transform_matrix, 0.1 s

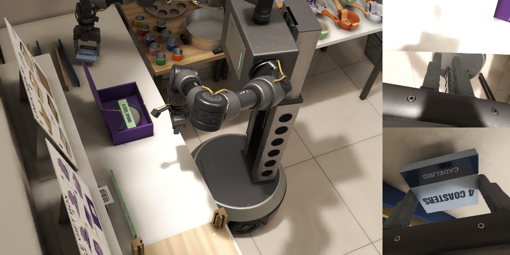R 695 -385 48, 9 24 -97, -95 33 0, 89. L 406 224 186, 0 0 -100, 0 -100 0, 16. Base. Camera 681 1334 1675, -18 -59 -79, -98 21 6
right matrix: -0.314 -0.946 0.086 0.695 -0.914 0.326 0.242 -0.385 -0.257 -0.003 -0.966 0.048; gripper: 0.089
left matrix: 1.000 -0.004 -0.001 0.406 -0.004 -1.000 0.000 0.224 -0.001 0.000 -1.000 0.186; gripper: 0.016
base: 0.000 0.000 0.000

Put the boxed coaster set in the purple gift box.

right matrix: -0.291 -0.953 0.079 0.684 -0.922 0.301 0.244 -0.374 -0.257 -0.002 -0.967 0.101; gripper: 0.073
left matrix: 1.000 -0.004 0.000 0.406 -0.004 -1.000 -0.001 0.224 0.000 0.001 -1.000 0.187
